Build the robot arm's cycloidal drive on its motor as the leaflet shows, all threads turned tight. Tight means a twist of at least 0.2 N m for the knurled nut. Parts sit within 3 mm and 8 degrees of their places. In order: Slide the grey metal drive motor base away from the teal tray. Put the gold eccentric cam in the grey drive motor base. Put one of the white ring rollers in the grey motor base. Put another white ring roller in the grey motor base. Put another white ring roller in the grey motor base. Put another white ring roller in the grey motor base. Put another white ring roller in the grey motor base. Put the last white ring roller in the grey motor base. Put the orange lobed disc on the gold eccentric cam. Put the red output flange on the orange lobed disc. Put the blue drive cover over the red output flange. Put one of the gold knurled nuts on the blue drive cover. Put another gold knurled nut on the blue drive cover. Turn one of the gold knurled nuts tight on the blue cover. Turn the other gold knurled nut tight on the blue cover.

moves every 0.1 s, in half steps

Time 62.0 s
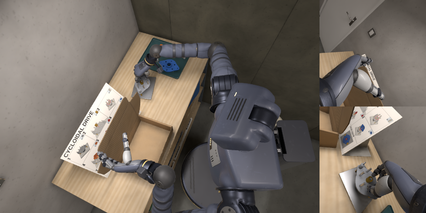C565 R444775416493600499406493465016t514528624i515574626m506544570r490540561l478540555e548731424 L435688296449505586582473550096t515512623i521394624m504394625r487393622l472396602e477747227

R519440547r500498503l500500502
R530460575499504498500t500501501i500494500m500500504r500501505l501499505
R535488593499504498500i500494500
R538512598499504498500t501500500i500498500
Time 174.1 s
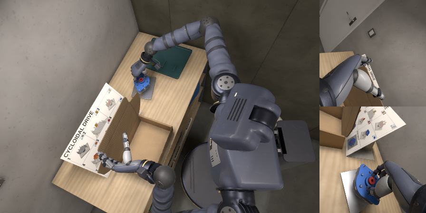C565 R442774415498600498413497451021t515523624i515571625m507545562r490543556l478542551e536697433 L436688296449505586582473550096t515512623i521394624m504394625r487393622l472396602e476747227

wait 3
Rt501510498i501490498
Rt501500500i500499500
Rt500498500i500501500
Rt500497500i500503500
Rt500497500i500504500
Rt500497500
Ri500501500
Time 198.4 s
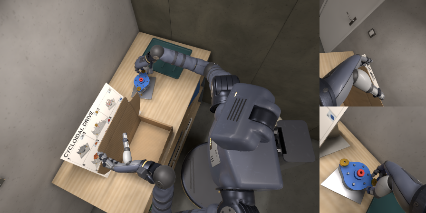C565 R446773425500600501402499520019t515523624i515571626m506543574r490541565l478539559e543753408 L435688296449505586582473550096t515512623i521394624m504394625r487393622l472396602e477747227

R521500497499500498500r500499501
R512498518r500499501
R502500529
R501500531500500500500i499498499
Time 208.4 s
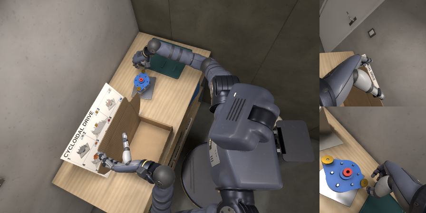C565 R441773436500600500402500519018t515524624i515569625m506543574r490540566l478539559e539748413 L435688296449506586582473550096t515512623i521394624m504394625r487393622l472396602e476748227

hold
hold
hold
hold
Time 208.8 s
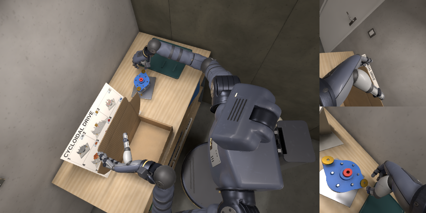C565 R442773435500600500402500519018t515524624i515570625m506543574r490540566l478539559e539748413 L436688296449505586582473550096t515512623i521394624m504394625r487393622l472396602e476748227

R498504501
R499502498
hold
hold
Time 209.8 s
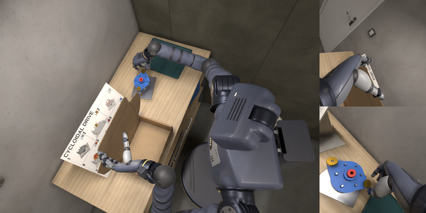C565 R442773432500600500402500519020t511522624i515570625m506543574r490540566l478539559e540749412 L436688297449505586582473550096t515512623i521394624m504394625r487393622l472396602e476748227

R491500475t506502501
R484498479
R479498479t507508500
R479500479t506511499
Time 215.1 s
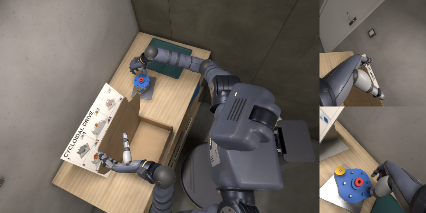C565 R438773425500600500402500519018t515524624i515570625m506543574r490540566l478539559e537749411 L435688296449505586582473550096t515512623i521394624m504394625r487393622l472396602e477747227

hold
hold
R539500497
R571500495
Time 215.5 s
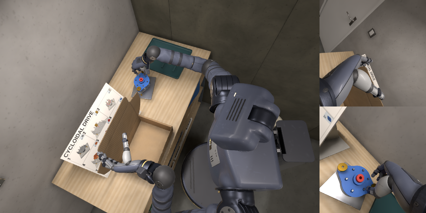C565 R441773425500600500402500519018t515524624i515570625m506543574r490540566l478539559e540750411 L435688296449506586582473550096t515512623i521394624m504394625r487393622l472396602e477747227

R555500508
R520498523
R502500529
R503500530i499496499
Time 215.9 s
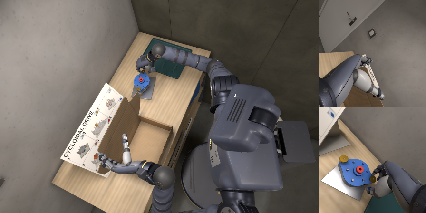C565 R447773428500600500402500519021t515524624i515575626m506543574r490540566l478539559e546749411 L435688296449505586582473550096t515512623i521394624m504394625r487393622l472396602e477747226

R513502527i499494499
R521500521i499492499
R520500516
R510500515i501491499
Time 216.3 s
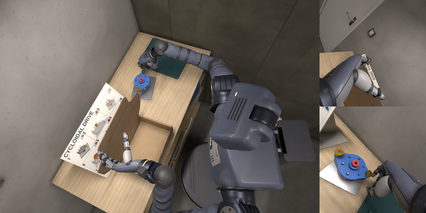C565 R451773433500600500402500519018t515523624i514570625m506543574r490540566l478539559e549749412 L436688296449505586582473550096t515512623i521394624m504394625r487393622l472396602e477747227

R469500515i501493499
R434500509i501500500
R448500492i500503500
R480500477i500504501
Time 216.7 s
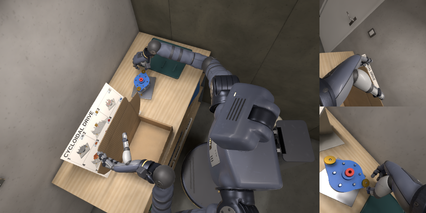C565 R442774433500600500402500519019t513523624i515569625m506543574r490540566l478539559e541747414 L435688297449506586582473550096t515512623i521394624m504394625r487393622l472396602e477747227

R498498471
R498498471
R489498476t506503500
R481500478t507504500
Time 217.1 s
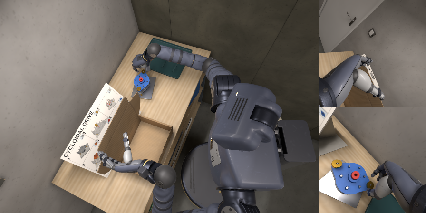C565 R442773429500600500402500519025t511518624i515571626m506543574r490540566l478539559e540748413 L436688297449505586582473550096t515512623i521394624m504394625r487393622l472396602e477747227

R479500479t508508500
R488498479t506511500
R528500484t502510499
R566500491t499502500
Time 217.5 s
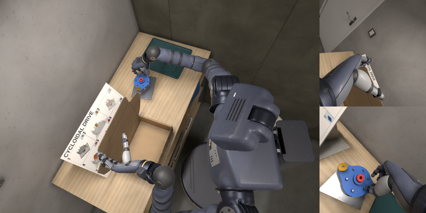C565 R441773425500600500402500519017t518526625i515571626m506543574r490540566l478539559e541749412 L435688296449505586582473550096t515512623i521394624m504394625r487393622l472396602e477747227

R555498508t497498500
R520500523
R502502529t498497500
R503502530i499496499
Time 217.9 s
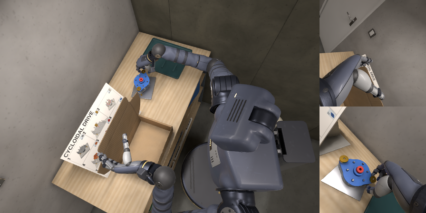C565 R448773427499600500402499519020t516524625i516574626m506543574r490540566l478539559e547749412 L435688296449505586582473550096t515512623i521394624m504394625r487393622l472396602e477747226

R515502528i498494499
R521500522i499493499
R521498518i500491499
R508498514i501491499
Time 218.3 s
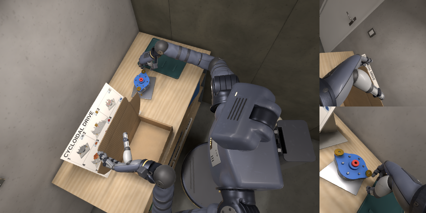C565 R452773433500600500402500519018t515523624i515570625m506543574r490540566l478539559e549748413 L436688296450505586582473550096t515512623i521394624m504394625r487393622l472396602e477747227

R468500513
R434500509i500501500
R446500493
R480500477i500503500
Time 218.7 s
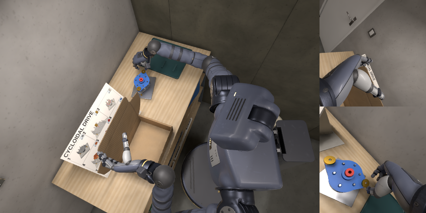C565 R442774434500600500402500519019t513522624i515569625m506543574r490540566l478539559e541746414 L435688297449506586582473550096t515512623i521394624m504394625r487393622l472396602e477747227

R500498470
R498498471
R489498476t506503500
R482500480t506505500
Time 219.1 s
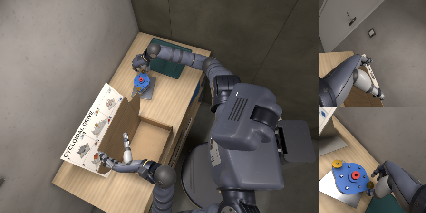C565 R441773429500600500402500519025t513516625i515570625m506543574r490540566l478539559e540747413 L436688296449505586582473550096t515512623i521394624m504394625r487393622l472396602e477747227

R479500479t506508499
R488500479t506511499
R528500484t502510498e526512490
R565502489t499502500
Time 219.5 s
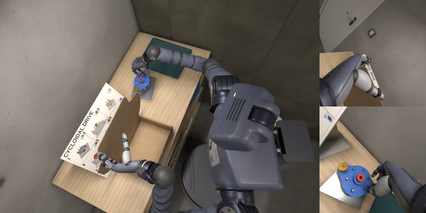C565 R443773425500600500402500519013t518529623i515570625m506543574r490540566l478539559e541749412 L435688296449506586582473550096t515512623i521394624m504394625r487393622l472396602e477747227

R552498508t497498500
R521498525
R503500530
R503502530
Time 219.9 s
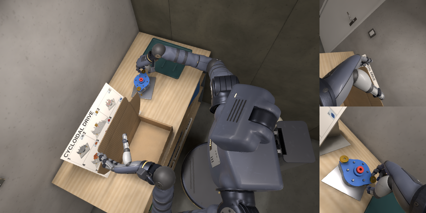C565 R447773428499600500402499519020t515524624i516575626m506543574r490540566l478539559e547749412 L435688295449505586582473550096t515512623i521394624m504394625r487393622l472396602e477747226

R514502529i498495500
R521500521i499493500
R515498510i500491499
Ri501491499
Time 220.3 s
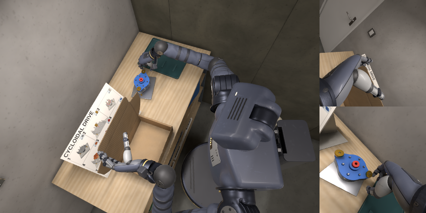C565 R451773432500600500402500519019t515524624i514572626m506543574r490540566l478539559e549748412 L436688297449505586582473550096t515512623i521394624m504394625r487393622l472396602e477747227

R498500497i501493499 L498500497
Ri501493499
R501500497
R506498503
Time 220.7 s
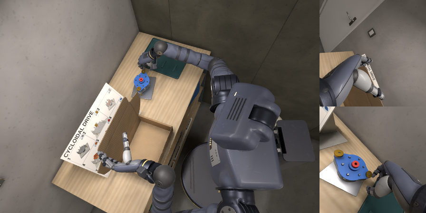C565 R450773433500600500402500520018t515524624i514570625m506543574r490540566l478539559e549748413 L435688297449506586582473550096t515512623i521394624m504394625r487393622l472396602e477747227

R506498510i501495499
R471500514i501496499
R435500511i500501500
R446500493i500504501
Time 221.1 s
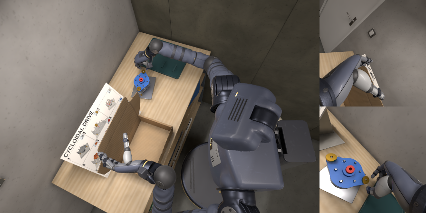C565 R443773435500600500402500519016t515524624i515566625m506543574r490540566l478539559e543746414 L436688296449505586582473550096t515512623i521394624m504394625r487393622l472396602e477747227

R481500474
R500498470
R498498471t505501501
R487498477
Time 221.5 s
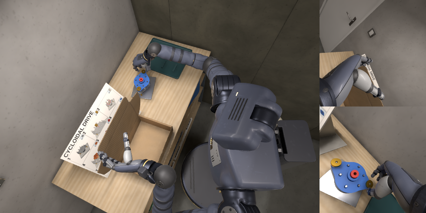C565 R442773430500600500402500519023t512519625i515569626m506543574r490540566l478539559e541747414 L436688296449505586582473550096t515512623i521394624m504394625r487393622l472396602e477747227

R481500478t506505500
R479500479t506508500
R485500481t504511499
R509498488t501508499
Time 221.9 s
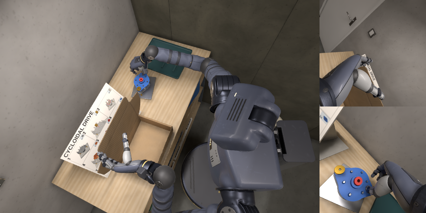C565 R439773426500600500402500519018t518524625i515569626m506543574r490540566l478539559e538748413 L435688296449505586582473550096t515512623i521394624m504394625r487393622l472396602e477747227

R532500496t498501499
R534500516t497498500
R524500530500498500500t497496500i499502500
R513500523508492502500
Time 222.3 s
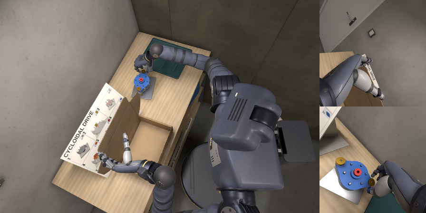C565 R445773429499600501402499518018t515524624i515570626m506543574r490540566l478539559e544747413 L436688296449505586582473550096t515512623i521394624m504394625r487393622l472396602e477747227

R504502507516484505500
R503500496521478505500
R503498494522474506500
R502500495523474508500
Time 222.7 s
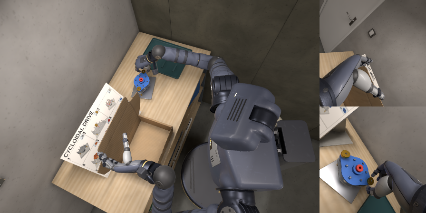C565 R445773429494599516400493500020t515523624i515571626m506543574r490540566l478539559e548747414 L435688296449505586582473550096t515512623i521394624m504394625r487393622l472396602e477747227

R503502496524474507500
R503502498524474507500
R503500496523474508500
R503502496523474508500
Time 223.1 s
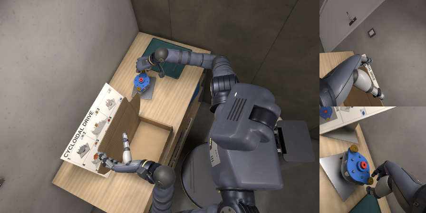C565 R445773429484594531403490480020t515523624i515571626m506543574r490540566l478539559e553745414 L435688296449505586582473550096t515512623i521394624m504394625r487393622l472396602e477747227

R503502496524472507500
R503502496524472507500
R503502496523474508500
R505504497523474508500
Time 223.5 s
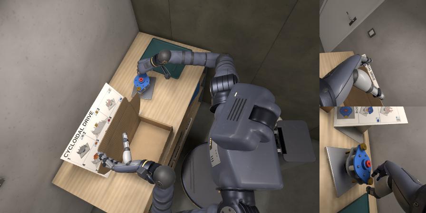C565 R445774429471586543409490459020t515523624i515571626m506543574r490540566l478539559e558743415 L435688296449505586582473550096t515512623i521394624m504394625r487393622l472396602e477747227

R505502497524474507500
R503502498524474507500
R502502499523474508500
R503504498523474508500
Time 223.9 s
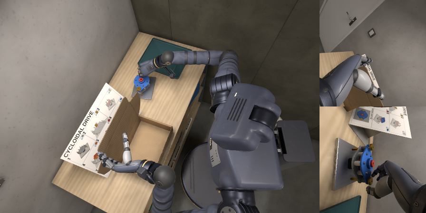C565 R446774429457575550420495440020t515523624i515571626m506543574r490540566l478539559e563739417 L435688296449505586582473550096t515512623i521394624m504394625r487393622l472396602e477747227

R503504498522476506500
R503502498517480506500
R502502499514486504500
R500500500508492502500
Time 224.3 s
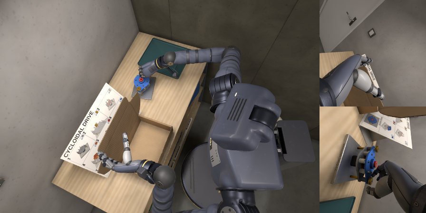C565 R446774429448567553428499431020t515523624i515571626m506543574r490540566l478539559e565734419 L436688296449505586582473550096t515512623i521394624m504394625r487393622l472396602e477747227

R500500500
hold
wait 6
Rt500503499i500496499l501500500
Rt501510498i502490498m500500498r500500498l501501499
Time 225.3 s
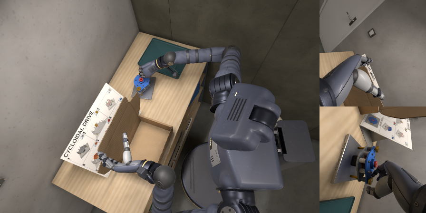C565 R446774429447567553429500430018t515524624i515569625m506543574r490540566l479539559e565734419 L435688296449505586582473550096t515512623i521394624m504394625r487393622l472396602e477747227

Rt500505500i500494500m500501500r499500500l501500500
Rt500502501
Rt500501500i500497499m500500501r500500501
R500502500t502517495i503483494m500500498r500500498l500500499
Rt503530488i505470487m500500497r500500497l500500497
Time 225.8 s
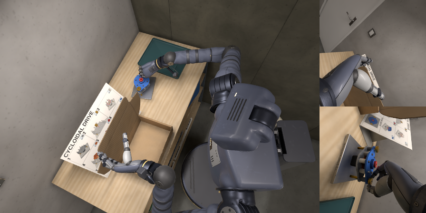C565 R446774429447567553429500430012t515528624i515566625m506544574r490540566l479539559e565734419 L435688296449505586582473550096t515512623i521394624m504394625r487393622l472396602e477747227

Rt504533485i506467484m500500497r500500497l501500497
Rt503534485i505467484m500500497r500500497
R500500500499500498500i504467484m500500497r500500497l501501498
Rt504533485m500500497l500500498
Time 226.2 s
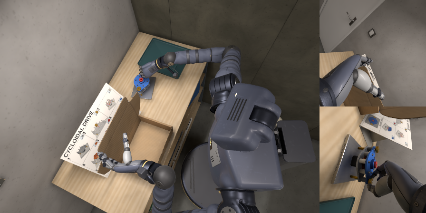C565 R446774429448567553429500430008t515531623i516563624m506544570r490540562l479539556e565734419 L436688296449505586582473550096t515512623i521394624m504394625r487393622l472396602e477747227

Rm500500497r500500497l500500498
Rt504534484m500500497l500500498
hold
Rm500500497r500501498l500501498
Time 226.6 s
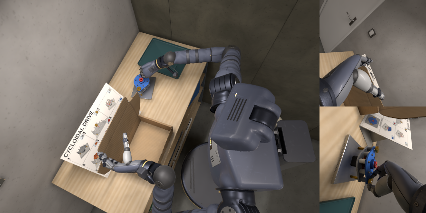C565 R446774429448567553429500430008t516531623i516563625m506544566r490540559l479539553e565734419 L436688296449505586582473550096t515512623i521394624m504394625r487393622l472396602e477747227

hold
R498500501500506500500
R496502500500518500500m500501498r500501499l500501499
R496502500500528500500
